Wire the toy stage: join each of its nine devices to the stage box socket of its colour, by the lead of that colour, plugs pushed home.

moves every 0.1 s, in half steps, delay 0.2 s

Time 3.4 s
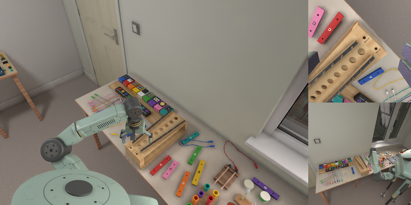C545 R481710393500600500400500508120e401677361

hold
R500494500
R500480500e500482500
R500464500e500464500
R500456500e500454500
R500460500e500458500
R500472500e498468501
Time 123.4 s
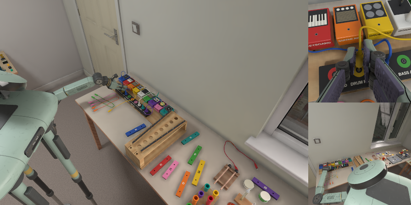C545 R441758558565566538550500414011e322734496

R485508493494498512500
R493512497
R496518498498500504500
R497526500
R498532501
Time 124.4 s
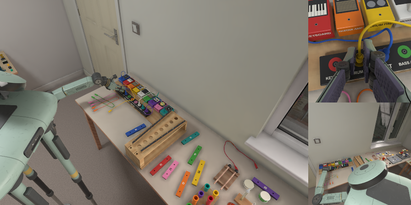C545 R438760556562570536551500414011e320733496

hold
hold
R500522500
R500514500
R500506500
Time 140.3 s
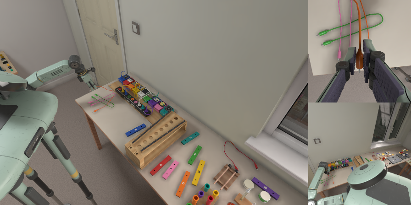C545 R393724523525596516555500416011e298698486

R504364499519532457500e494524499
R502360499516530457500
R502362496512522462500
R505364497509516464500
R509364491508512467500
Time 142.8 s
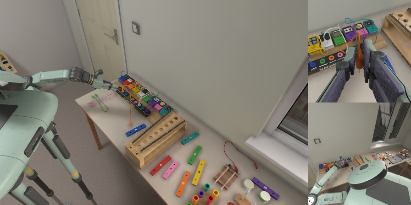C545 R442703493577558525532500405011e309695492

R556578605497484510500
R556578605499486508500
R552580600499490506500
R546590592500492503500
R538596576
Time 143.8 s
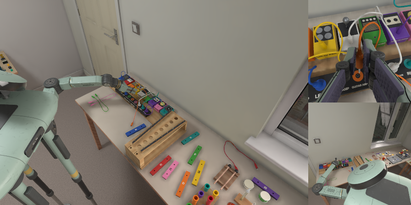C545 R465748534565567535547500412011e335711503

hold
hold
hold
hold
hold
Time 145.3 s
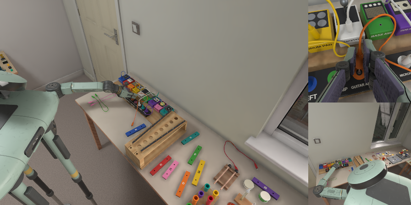C545 R464759534566566536547500412011e333718502

R483508493494500512500
R485510493494498512500
R490514497
R497518500498500504500
R497528500
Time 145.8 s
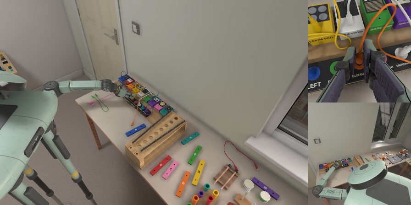C545 R460758532562571533548500412011e332715502

R498534501
R498538501
R498542501
R498542501
hold
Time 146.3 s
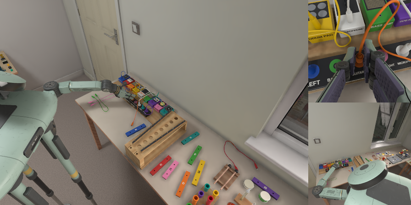C545 R460759532563570534547500412011e332716502

R500534500
hold
R500532500
R500524500
R498514501
R498508501e507484503
R500502500498500504511e507482503
Re506494501
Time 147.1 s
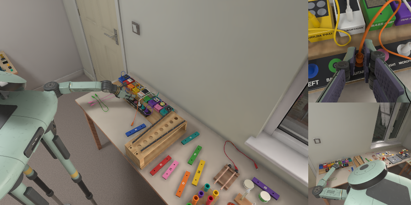C545 R460760532563571533547500412011e332716502

R500500500
hold
hold
hold
hold
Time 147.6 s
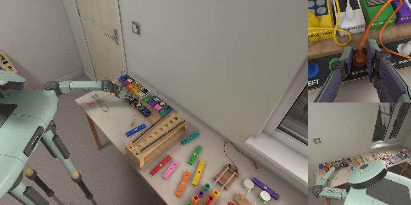C545 R460761532561572533547500412022e332715502

R492482496
R485464489501498502500
R481442477499494506500
R482430464493488510500
R489420444485476520500
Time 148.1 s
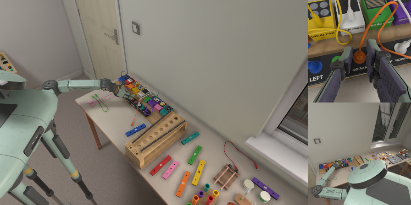C545 R457756531560572534548500412022e331713502

R500420424478466528500
R513438402476460532500
R518466388473458531500
R520498380469458529500
R520520377467458526500
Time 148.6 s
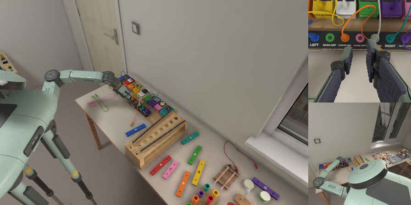C545 R457738512535587533569500428022e343693503

R521546384466458524500
R518564398465460520500
R514574416467464516500
R509572434472468513500
R508560453479478508500
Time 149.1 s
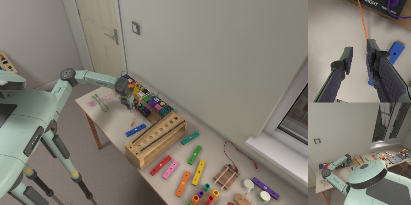C545 R462747483506599513591500458022e369689501

R505544469486486505500
R504524485
hold
R500500500499500498500
hold
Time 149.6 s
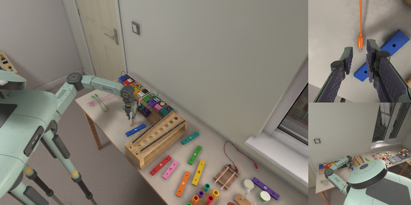C545 R463759474500600500596501472022e377698500

R500502503
R501512509500502500500
R504526517
R506538515500504500500
R505542511
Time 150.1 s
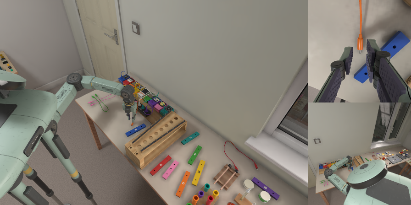C545 R463760475500600500596500471022e376698501

R502540506
R501536504
R501526502
R500520500500502500500
R500510500
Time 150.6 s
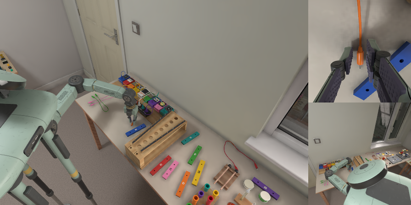C545 R464770477500600500595500470022e377703501

hold
hold
R500500500500500500484
hold
hold
hold
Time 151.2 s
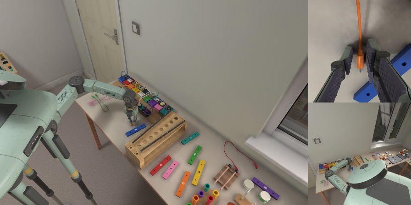C545 R464772478500600500595500469020e377705501

hold
hold
hold
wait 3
R501480502502500499500
R501456504503502498500
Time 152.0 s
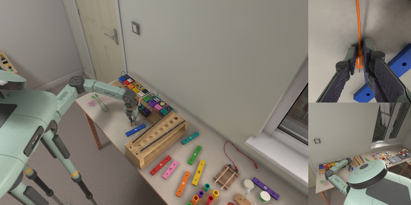C545 R464772478500600500595500469011e377705501

R500428514508506497500
R500414527515510497500
R499406547520512493500
R499404567521514492500
R499418592523516491500
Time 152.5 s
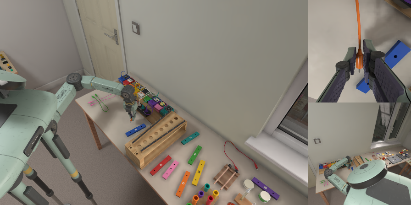C545 R464759481502600505594500465011e376697501

R499440609525516490500
R499456622523516488500
R499466622522516486500
R498474624524516485500
R499480626524518485500
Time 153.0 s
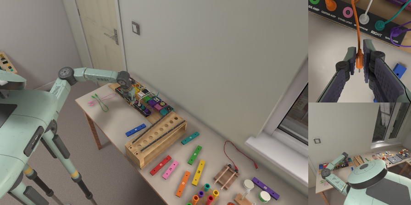C545 R464740505513596524588500453011e367686500

R498484624524518485500
R497486623521516485500
R494490622520516483500
R492496623522516482500
R490502623522516482500
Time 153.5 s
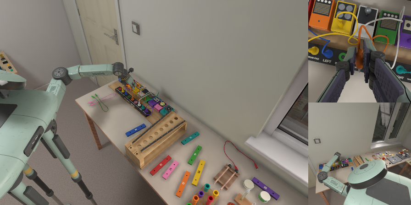C545 R464735537529587539580500440011e356688502

R489512619520516480500
R486530601519514482500
R482552582516514484500
R484570556512510486500
R489576533507508490500
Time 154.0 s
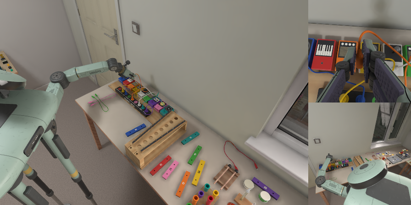C545 R461736568548574547570500429011e348699504

R496568515505504494500
R499552506
R500528500
hold
hold
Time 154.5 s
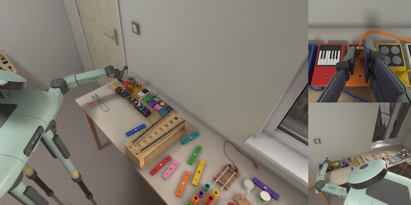C545 R458753576556567549566500425011e344712504

R499510496
R498520494
R497522495
R496518498
R496510498
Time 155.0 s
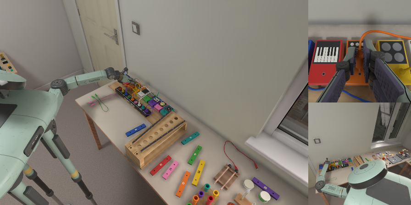C545 R458756576556567549566500425011e343713504

R495506496498500501500
R490504493
R485500489495500503500
R480500485493498507500
R482504486493500510500
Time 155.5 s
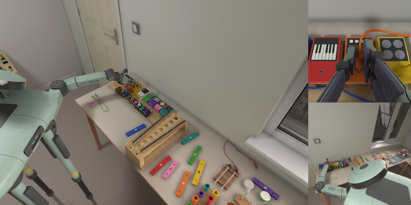C545 R457757575557566549566500425011e342714504

R485508489493500510500
R490512493491500509500
R492514496
R496520498
R497528500
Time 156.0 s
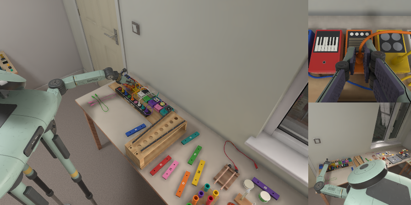C545 R454756572553571546566500425011e341712504

R498536501
R498538501
R498544501
R498544501
hold
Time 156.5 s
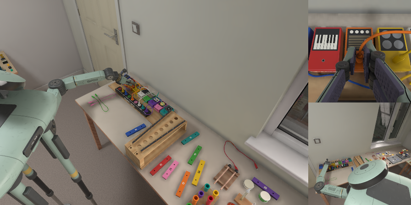C545 R454757572553571546566500425011e341713504

hold
R500522500
R500514500
R500508500
R500502500498500504511
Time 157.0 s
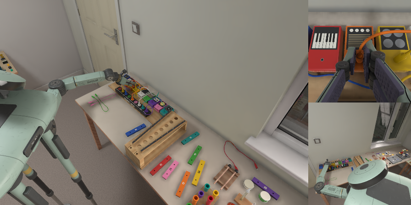C545 R454759572553571546566500425011e340714504

hold
hold
hold
hold
hold
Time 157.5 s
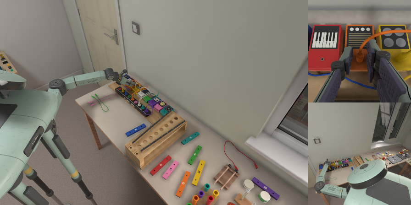C545 R454759572552572546566500425022e341713504

R491480491
R481460484
R465436476495500503500
R452426468491502509500
R435420458486504515500
R418428448482506523500
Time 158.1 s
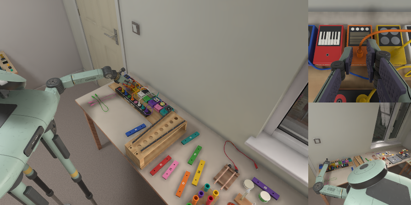C545 R450752569551573545566500425022e337708503

R401450438479508525500
R391478430477508526500
R382496427477508526500
R379506427478508528500
R379518427478506528500
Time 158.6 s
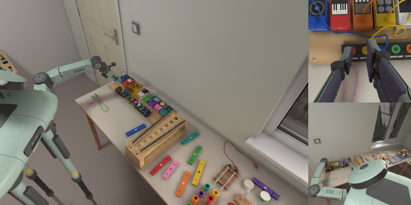C545 R428737555539587531562500422022e323695498

R380528426478506528500
R384542428478508528500e442502468
R391554433479508530500
R406566444480506527500
R426568455482506523500
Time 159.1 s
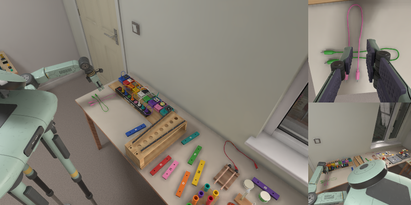C545 R397742536518598513557500418022e305691489

R448562468487504517500
R466548480494502512500
R483528490
hold
R500502500498500501500
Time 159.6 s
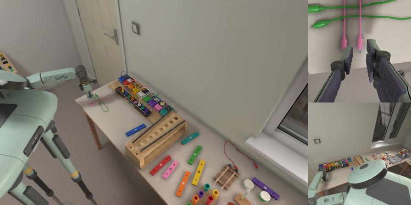C545 R380758526501600501554500416022e298694485

R500500500
R501502502
R508512504
R516524508
R517538510
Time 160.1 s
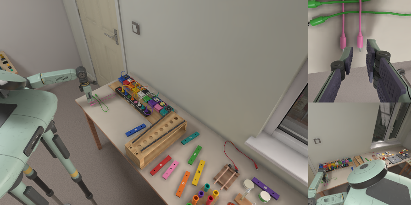C545 R379759525500600500554500416022e298694485

R511544509500498500500
R505542504
R501534502
R502528499
R500522500
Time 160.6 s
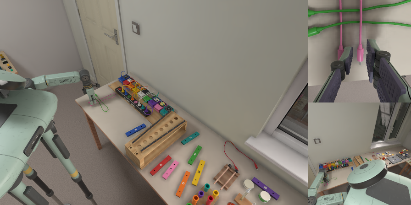C545 R382768527499600499554500416022e301699488

hold
R500502500
R500500500500500500484
hold
hold
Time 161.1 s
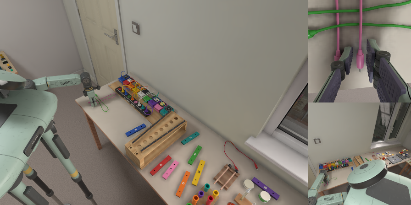C545 R382772527500600500554500416022e301701489

hold
hold
hold
hold
hold
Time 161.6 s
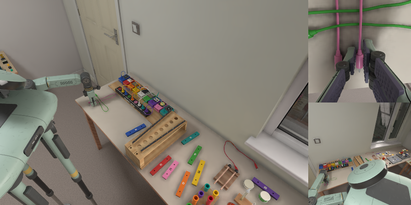C545 R382772527500600499554500416011e302701489

R500478500
R500452503502500499500
R497424507502502496500
R495406511504502492500
R494388519508504487500
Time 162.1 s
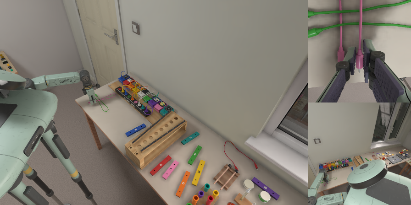C545 R382766528500600500554500416011e301698488

R494376526512506482500
R492370530514510478500
R491368531513514476500e474486474
R491368526511522475500
R492366520510528473500
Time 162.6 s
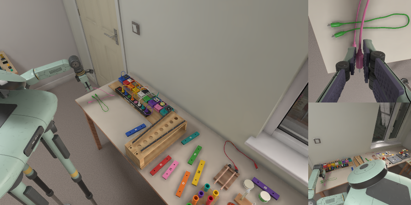C545 R380735534515598509549500413011e296689482

R495368513510532473500
R494364509510536473500
R493366507507534473500
R493366507506530474500
R495364506503524473500
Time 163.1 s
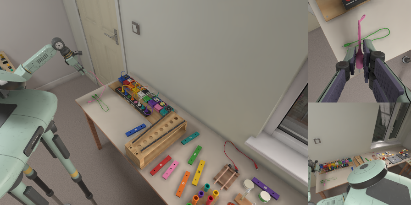C545 R378699537541591510523500403011e293686478

R497366502503516473500
R500362497502512472500
R506370488502508472500
R519384472502508472500
R535400453503506476500
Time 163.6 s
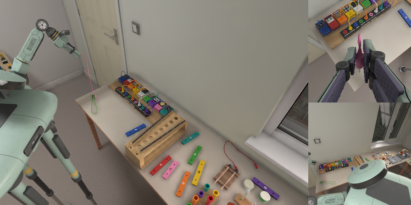C545 R377664538563578504506499400011e300678481

R556426428501504484500
R572452409500502493500
R580476399
R581492397
R581516397
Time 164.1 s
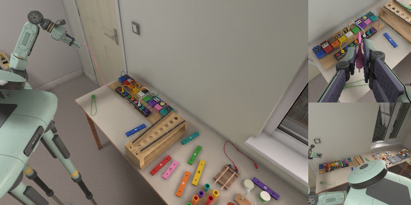C545 R390643521573568502503500400011e303671479

R580540399
R570568413
R561592427
R551614444
R544622459499500498500
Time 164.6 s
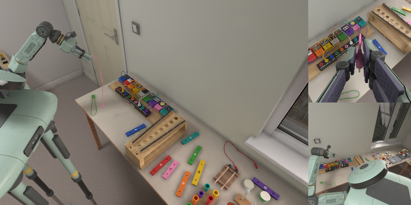C545 R410652496573568502503501400011e300670477

R545628477
R551626496499496498500
R556626516500490500500
R558618532500484500500
R564612548500480500500
